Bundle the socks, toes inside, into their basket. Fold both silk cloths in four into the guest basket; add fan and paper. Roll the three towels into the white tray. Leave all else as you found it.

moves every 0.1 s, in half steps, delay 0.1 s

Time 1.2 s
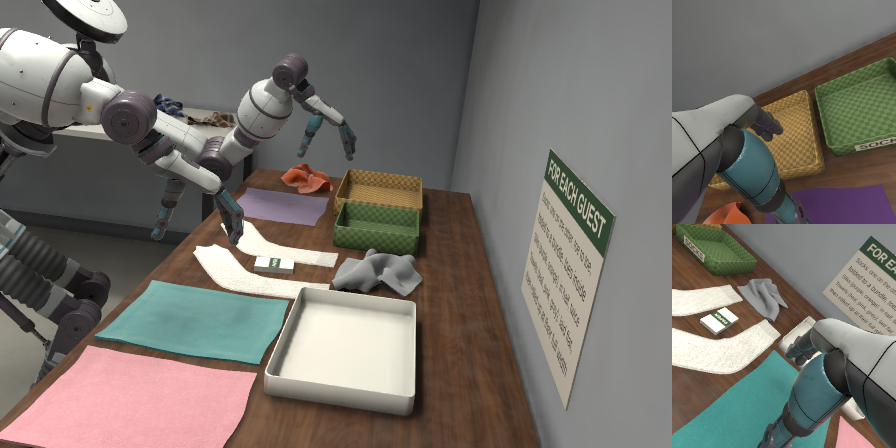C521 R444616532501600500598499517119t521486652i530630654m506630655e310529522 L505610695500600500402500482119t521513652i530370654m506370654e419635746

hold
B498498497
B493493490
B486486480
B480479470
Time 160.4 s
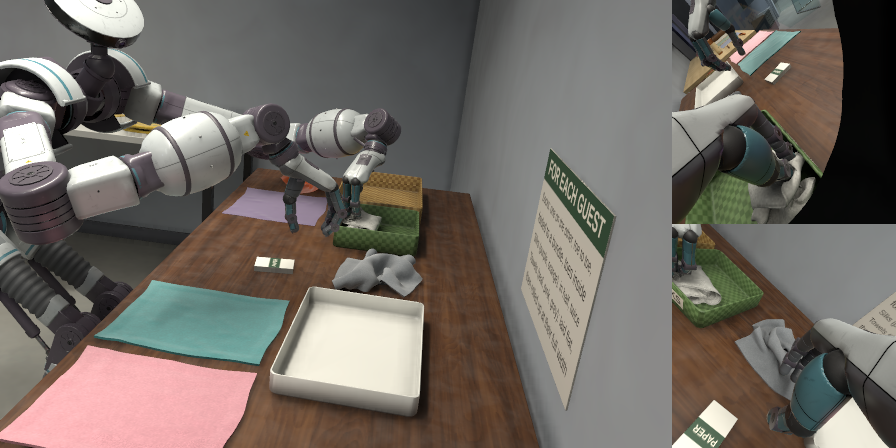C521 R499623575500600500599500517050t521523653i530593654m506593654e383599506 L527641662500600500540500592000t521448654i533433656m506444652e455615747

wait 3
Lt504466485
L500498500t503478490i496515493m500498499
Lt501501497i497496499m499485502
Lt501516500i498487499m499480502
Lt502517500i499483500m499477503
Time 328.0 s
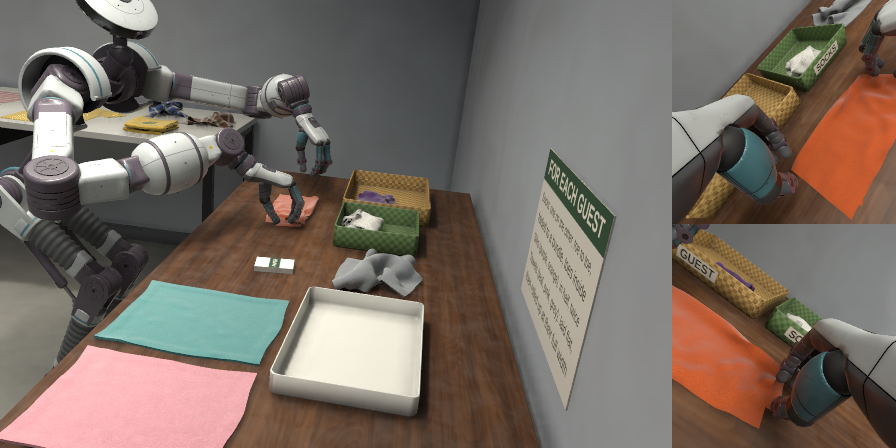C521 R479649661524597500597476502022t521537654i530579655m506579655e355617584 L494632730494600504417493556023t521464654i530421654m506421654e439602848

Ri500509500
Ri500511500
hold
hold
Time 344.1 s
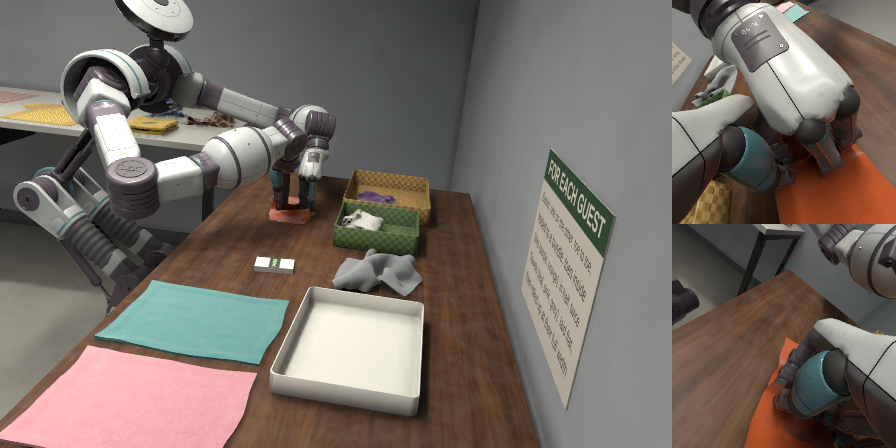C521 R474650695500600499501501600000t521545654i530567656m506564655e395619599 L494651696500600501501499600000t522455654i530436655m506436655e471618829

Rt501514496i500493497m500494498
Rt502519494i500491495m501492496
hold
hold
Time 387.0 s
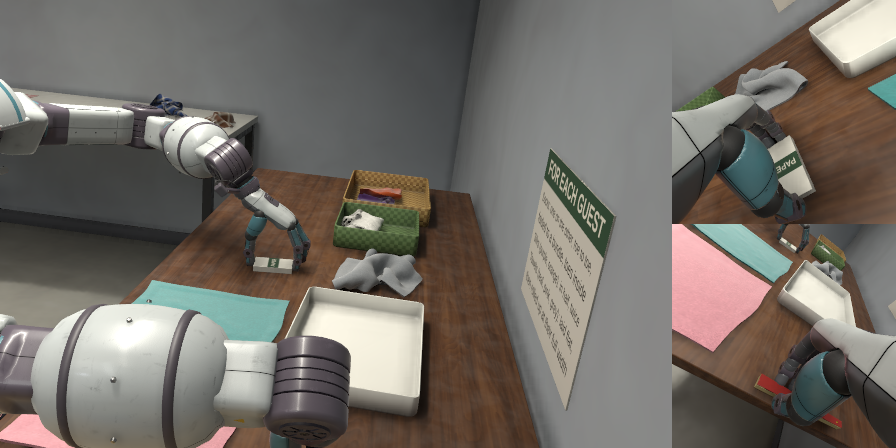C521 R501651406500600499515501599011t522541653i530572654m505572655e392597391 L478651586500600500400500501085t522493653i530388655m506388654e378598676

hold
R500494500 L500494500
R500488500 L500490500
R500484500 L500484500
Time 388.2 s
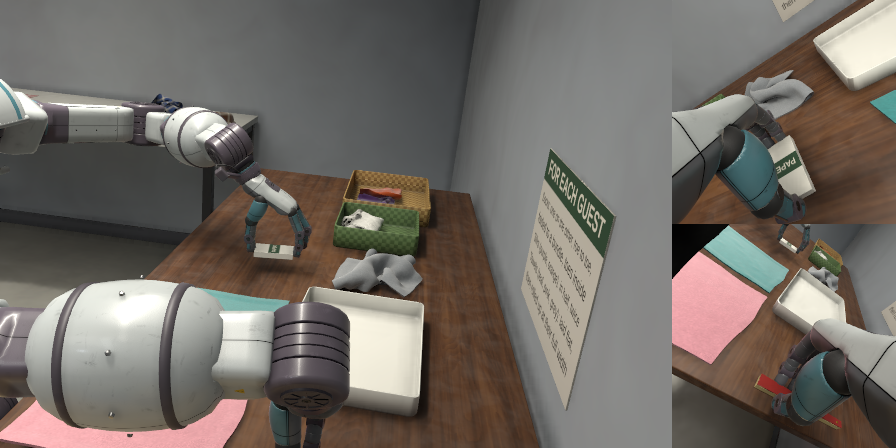C521 R500641406500600499515501599011t522541653i530572654m505572655e392594390 L478642586500600500400500501085t522494653i530389654m506389654e378596676

hold
R500478513502506499500e493488488 L502484499
R497454525502512499500e485480477 L502466499
R494438532500514500500 L502456499
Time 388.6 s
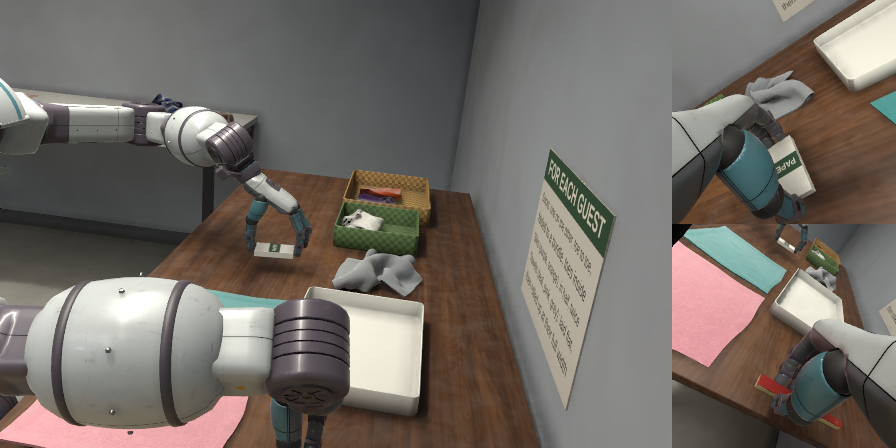C521 R500637409500600500519500598011t522541653i530572654m505572655e390592388 L479639586500600500400500501085t522494653i530389654m506389654e379596676

R494440532500516500500 L500458500
R499442531502516499500 L503460500e508484497
R500446533502516499500 L504462499
R505462549502522499500 L503470500500502500500
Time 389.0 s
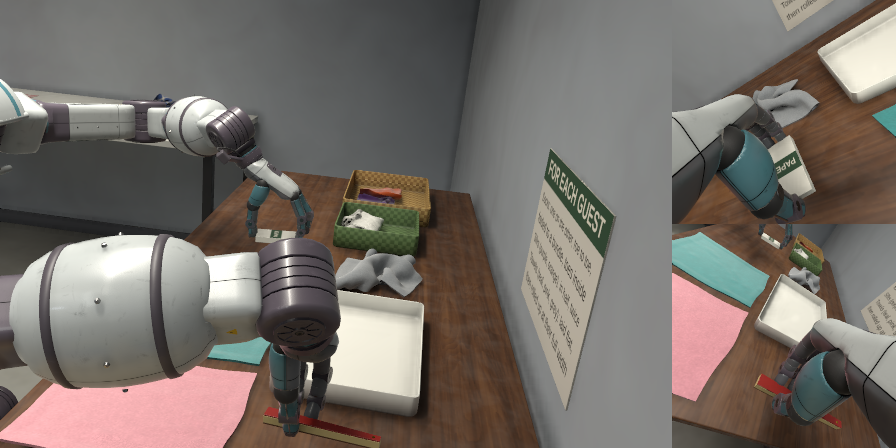C521 R500626415500600500530500595011t522541653i530572654m505572655e387588384 L479631586500600500400500501085t522494653i530389654m506389654e380593675

R510482566500530500500e489496489 L500482500500504500500
R513496576500534500500e493496490 L503488500500504500500
R514496577502534499500e494492492 L503488500500504500500
R514494577502534499500 L503488500500504500500
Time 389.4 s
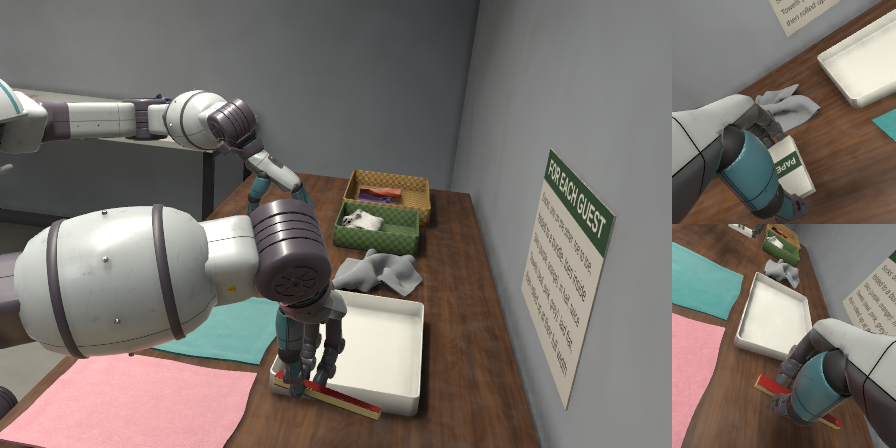C521 R502623429499600499550501586011t522541653i530572654m505572655e385587383 L480628586500600500400500504085t522494653i530389654m506389654e380593675

R514492577502534499500 L503486500500504500500
R515492579500534497500 L503488500500504500500
R516496576500534497500 L503488500500504500500
R516496576500534497500e511482511 L502490499500506500500
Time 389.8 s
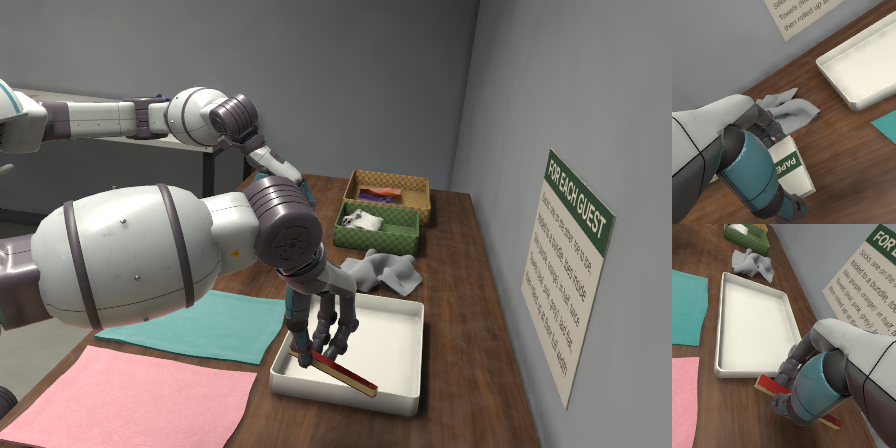C521 R505622445499600499570501572011t522541653i530572654m505572655e387585384 L480625586500600500400500507085t522494653i530389654m506389654e381592675

R516494576502534499500e515480516 L502488499
R514492577500534497500e521476521 L502488499500504500500
R514496577500536497500e525478526 L502488499500504500500
R519496584499536498500e530478535 L502492499498506501500
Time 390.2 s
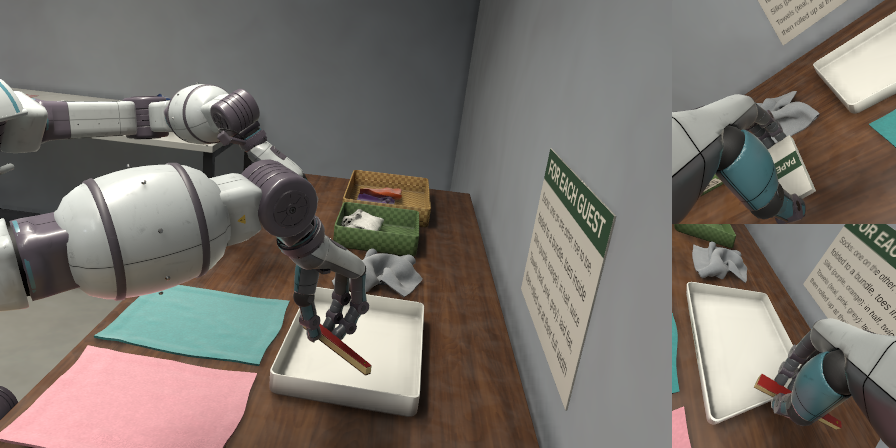C521 R508621461499600500585501552011t522541653i530572654m505572655e391580388 L480623586500600500401500510085t522494653i530389654m506389654e381592675

R524498590500536497500e539478548 L500492500
R526500593499536498500e545478559 L500496503500504500500
R528498592499536498500e548480566 L501494502
R528500592499536498500e549480574 L500496500500504500500
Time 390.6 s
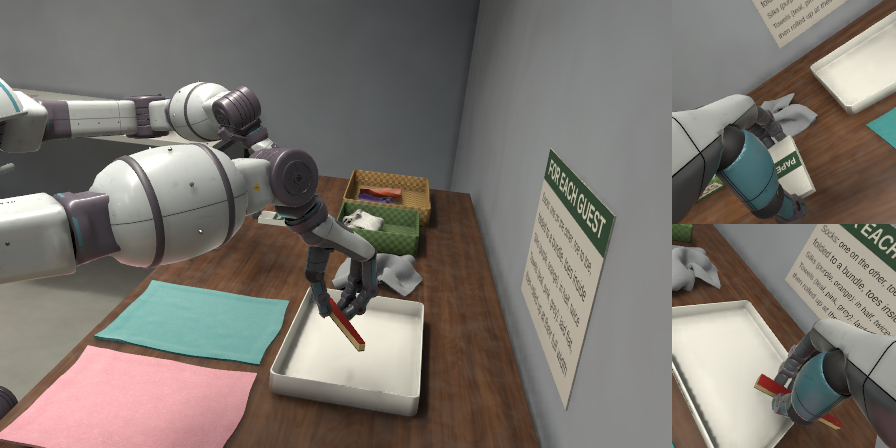C521 R514620479499600500596501529011t522541653i530572654m505572655e400576399 L480622586500600500401500513085t522494653i530389654m506389654e381592675

R528500592499536498500e549482581 L500494500500504500500
R529498594499536498500e547480588 L500494500499504498500
R527502595499536498500e547484595 L500496500499504498500
R529500594499536498500e545484602 L500494500500504500500
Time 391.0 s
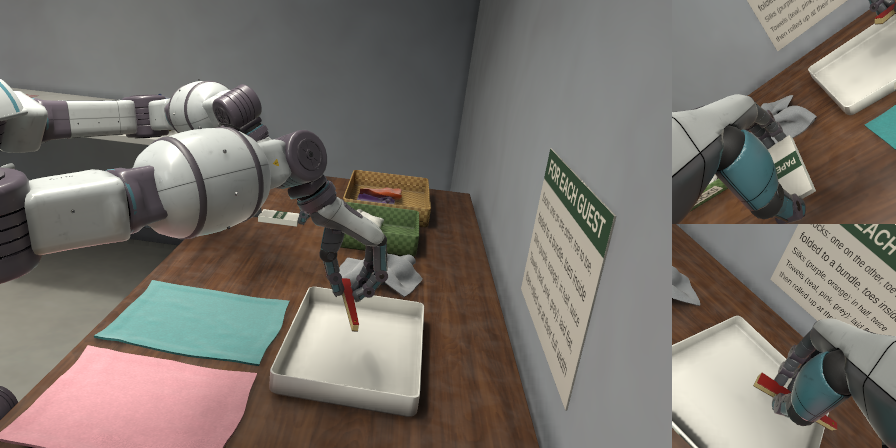C521 R519620498499600501600501504011t522541653i530572654m505572655e409572417 L480621586500600500401500516085t522494653i530389654m506389654e380591675

R526500586499534498500e539484601 L500494500500504500500
R515498556499522498500e523488566
R504498522e508494527
R500502500499502498500e502504503
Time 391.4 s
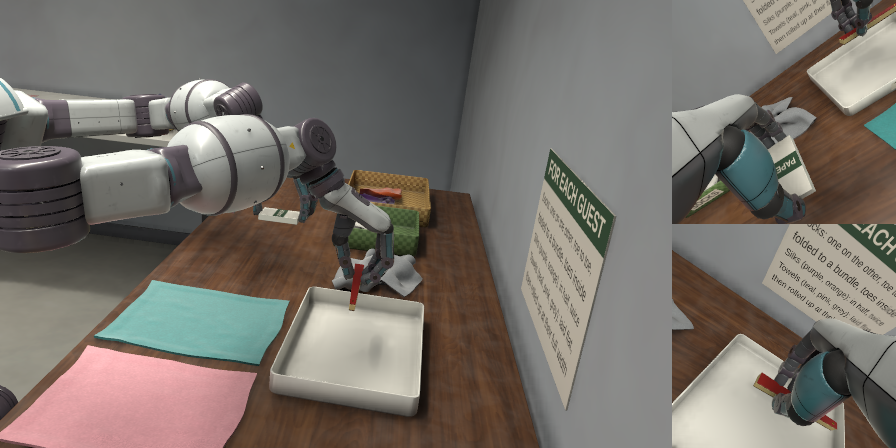C521 R523620510500600500599500488011t522541653i530572654m505572655e415570430 L480621586500600500402500518085t522494653i530389654m506389654e380591675

R500500497
hold
hold
hold
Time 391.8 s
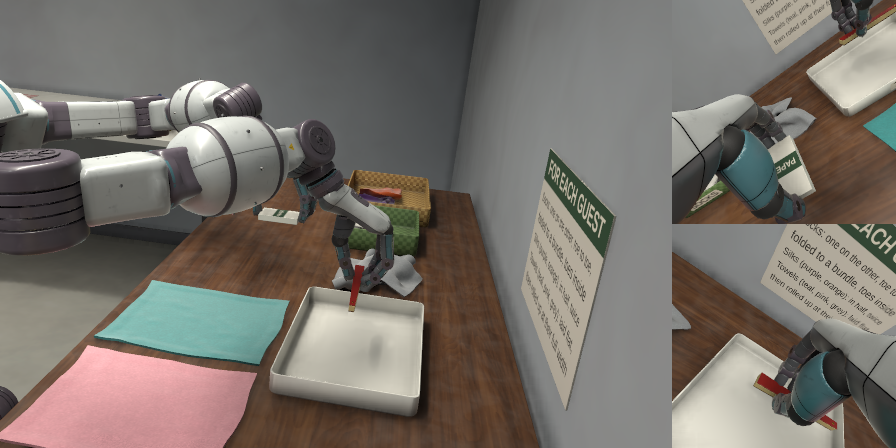C521 R523620510500600500599500488011t522541653i530572654m505572655e415571430 L481620586500600500402500517085t522494653i530389654m506389654e381592675

L498500501
R500500500
hold
hold
hold
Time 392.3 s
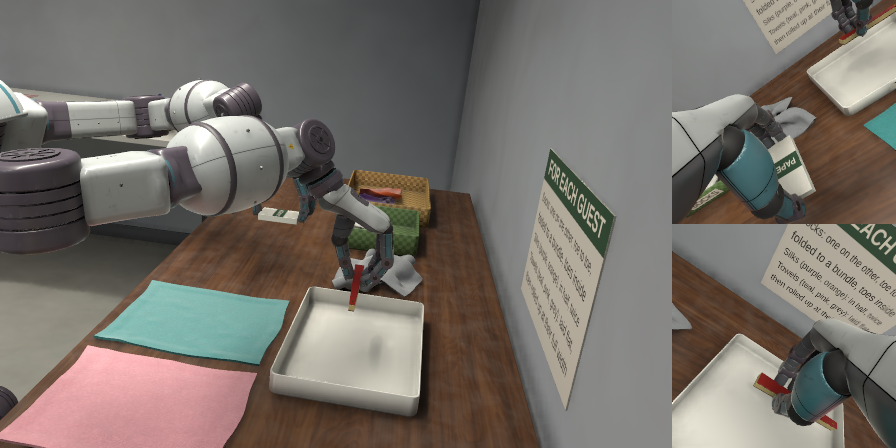C521 R523620510500600500599500488011t522541653i530572654m505572655e415571430 L480620586500600500402500517085t522494653i530389654m506389654e380592676

B500501500
B500504500
B500506500
R500500503 L500502503 B500508500
B500509500
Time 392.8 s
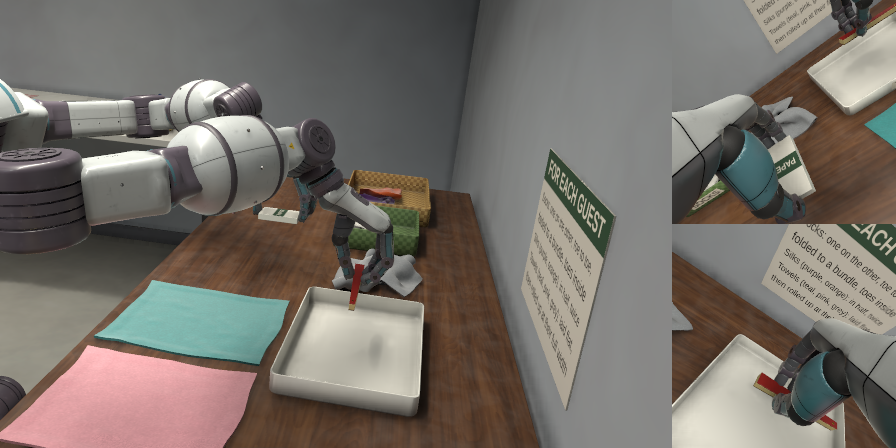C521 R523620511500600500599500488011t522541653i530572654m505572655e415571432 L481620587500600500402500517085t522494653i530389654m506389654e381592678

B500511500
B500513500
B501516500
B501518500
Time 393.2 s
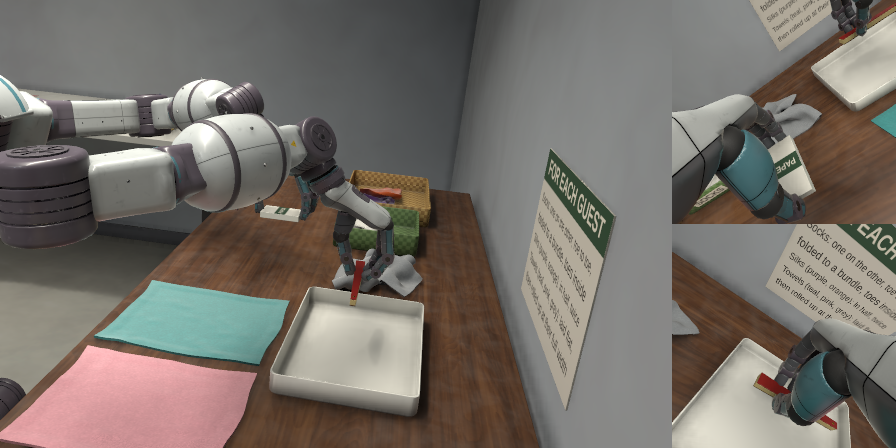C521 R524620516500600500599500488011t522541653i530572654m505572655e416571437 L481620592500600500402500517085t522494653i530389654m506389654e382592683

B501519500
B500520500
B500522500
B500524500
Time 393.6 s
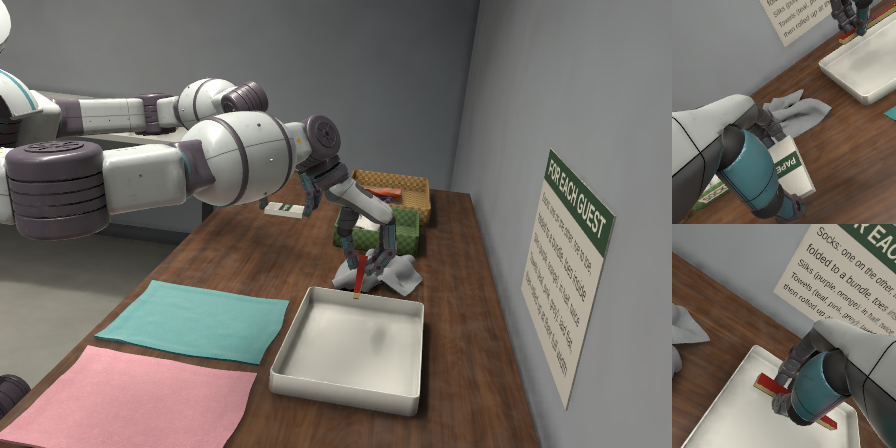C521 R526620524500600500599500488011t522541653i530572654m505572655e418571446 L483620600500600500402500517085t522494653i530389654m506389654e383592691

B501526500
B501528500
B501529499
B500530499
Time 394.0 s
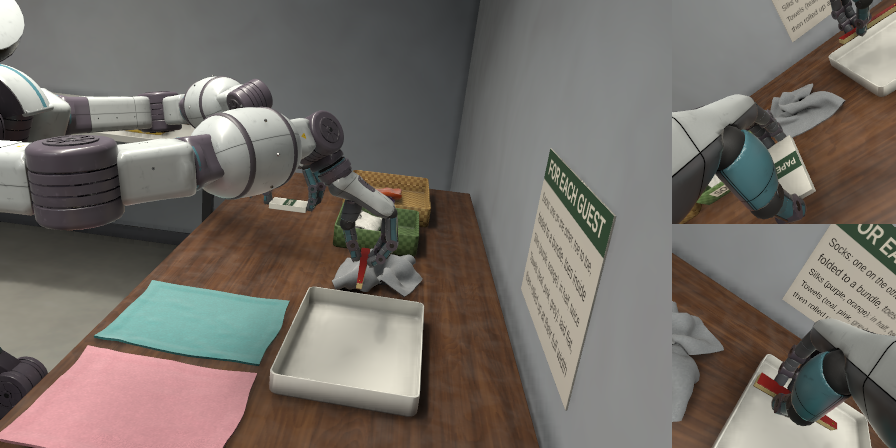C521 R528620534500600500599500488011t522541653i530572654m505572655e420571456 L485620611500600500402500517085t522494653i530389654m506389654e386592702

B500532500
B500533500
B501534500
B501535500
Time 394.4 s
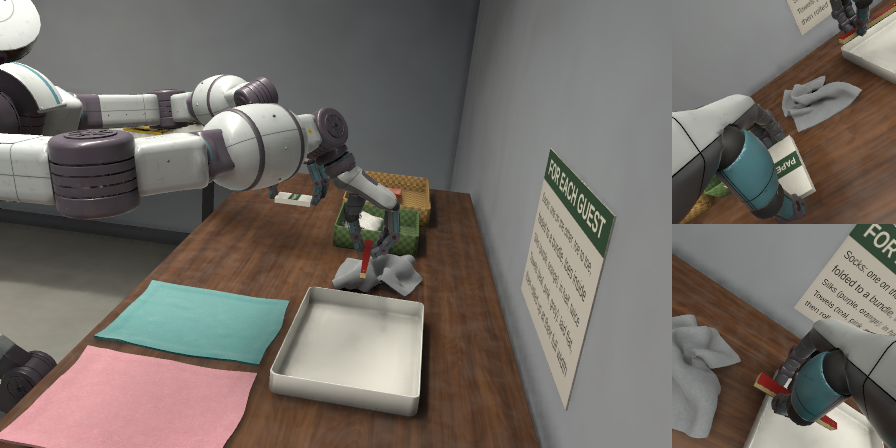C521 R530620545500600500599500488011t522541653i530572654m505572655e422571466 L487620621500600500402500518085t522494653i530389654m506389654e387592711

B501537500
B501538500
B501539500
B501540500
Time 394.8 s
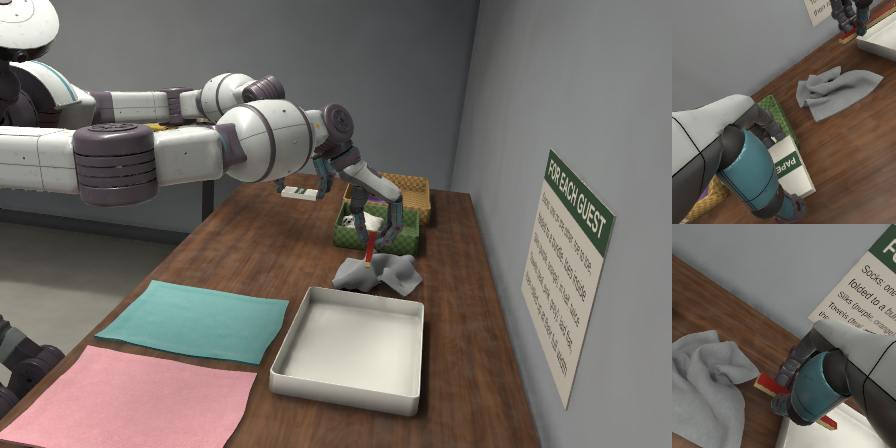C521 R533620562500600500599500487011t522541653i530572654m505572655e426571484 L491620638500600500402500518085t522494653i530389654m506389654e391592730

B501540499
B500541499
B500542500
B501542500
